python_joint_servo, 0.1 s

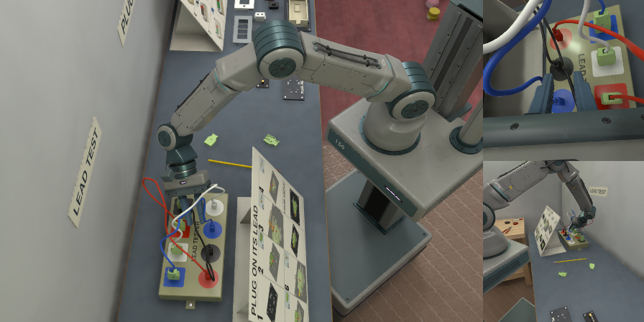R joints 28 55 -2 88 57 62 -114, 618 -129 129, 26 68 -68, 76 -59 -29, 24. Torso joints 597. Base. Camera 849 370 1238, -33 -43 -84, -79 61 -1
arm.servo_j([0.489, 0.951, -0.036, 1.541, 0.996, 1.089, -1.991])
arm.gripper.move(0.024)
torso.move(0.597)
base.move(0.000, 0.000, 0.000)

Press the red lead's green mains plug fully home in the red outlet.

arm.servo_j([0.491, 0.945, -0.042, 1.546, 0.990, 1.084, -1.995])
